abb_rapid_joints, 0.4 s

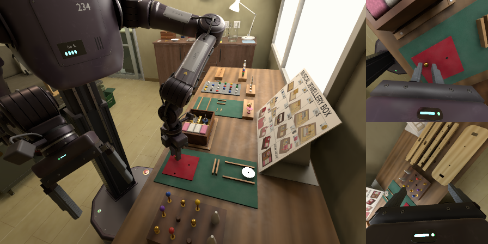R joints -16 4 -9 138 9 -88 29, 439 -182 230, 56 7 -82, -36 -88 -32, 110. L joints 74 33 -112 107 -64 -22 60, 354 112 40, 0 0 -100, 98 -20 0, 24. Torso joints 781. Base. Camera 709 -211 550, -55 59 -59, 75 65 -5
T_ROB_R: MoveAbsJ [-15.5,4.5,-9.2,138.4,9.0,-87.8,28.7], vmax, fine, tool0;
T_ROB_R: g_MoveTo 110.0;
T_ROB_L: MoveAbsJ [74.1,32.9,-111.8,106.8,-64.0,-21.7,60.2], vmax, fine, tool0;
T_ROB_L: g_MoveTo 23.8;
Set_torso [780.8];
Set_base [0.0,0.0,0.0];

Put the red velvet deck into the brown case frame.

T_ROB_L: MoveAbsJ [72.4,32.3,-112.5,104.6,-62.1,-22.3,58.4], vmax, fine, tool0;
